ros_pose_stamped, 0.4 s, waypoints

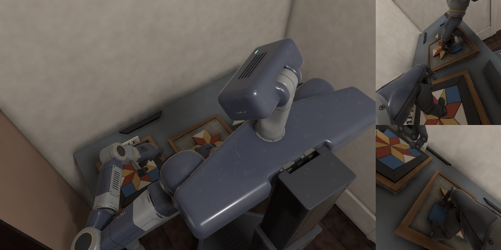R 292 35 18, 0 8 -100, 100 0 0, 29, tips 16 17 107, 16 77 108, 6 45 64, -10 42 57, -22 42 52. L 371 224 86, 0 -1 -100, -26 97 -1, 33, tips 16 -14 108, 16 -80 110, 6 -43 74, -10 -40 66, -22 -39 59. Base. Camera -238 335 1133, 54 -25 -81, -52 -85 -8
right_pose: {position: {x: 0.2924, y: 0.0353, z: 0.0182}, orientation: {x: -0.708, y: -0.705, z: -0.028, w: 0.028}}
right_gripper: {position: 0.0291}
right_thumb: {thumb_x: 0.0160, thumb_y: 0.0171, thumb_z: 0.1069}
right_index: {index_x: 0.0161, index_y: 0.0771, index_z: 0.1076}
right_middle: {middle_x: 0.0061, middle_y: 0.0453, middle_z: 0.0638}
right_ring: {ring_x: -0.0096, ring_y: 0.0425, ring_z: 0.0565}
right_little: {little_x: -0.0222, little_y: 0.0418, little_z: 0.0518}
left_pose: {position: {x: 0.3715, y: 0.2241, z: 0.0863}, orientation: {x: 0.132, y: -0.991, z: 0.003, w: 0.001}}
left_gripper: {position: 0.0330}
left_thumb: {thumb_x: 0.0155, thumb_y: -0.0138, thumb_z: 0.1085}
left_index: {index_x: 0.0159, index_y: -0.0800, index_z: 0.1097}
left_middle: {middle_x: 0.0062, middle_y: -0.0435, middle_z: 0.0742}
left_ring: {ring_x: -0.0096, ring_y: -0.0402, ring_z: 0.0657}
left_little: {little_x: -0.0216, little_y: -0.0394, little_z: 0.0591}
base: {forward: 0.0000, left: 0.0000, turn_left: 0.000}

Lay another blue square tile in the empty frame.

right_pose: {position: {x: 0.2923, y: 0.0366, z: 0.0224}, orientation: {x: -0.708, y: -0.705, z: -0.028, w: 0.028}}
right_gripper: {position: 0.0316}
right_thumb: {thumb_x: 0.0160, thumb_y: 0.0156, thumb_z: 0.1079}
right_index: {index_x: 0.0156, index_y: 0.0793, index_z: 0.1087}
right_middle: {middle_x: 0.0061, middle_y: 0.0453, middle_z: 0.0641}
right_ring: {ring_x: -0.0097, ring_y: 0.0426, ring_z: 0.0564}
right_little: {little_x: -0.0219, little_y: 0.0418, little_z: 0.0515}
left_pose: {position: {x: 0.3715, y: 0.2241, z: 0.0863}, orientation: {x: 0.132, y: -0.991, z: 0.002, w: 0.001}}
left_gripper: {position: 0.0331}
left_thumb: {thumb_x: 0.0155, thumb_y: -0.0137, thumb_z: 0.1085}
left_index: {index_x: 0.0159, index_y: -0.0802, index_z: 0.1097}
left_middle: {middle_x: 0.0062, middle_y: -0.0437, middle_z: 0.0737}
left_ring: {ring_x: -0.0096, ring_y: -0.0402, ring_z: 0.0658}
left_little: {little_x: -0.0214, little_y: -0.0393, little_z: 0.0591}
base: {forward: 0.0001, left: 0.0000, turn_left: 0.000}
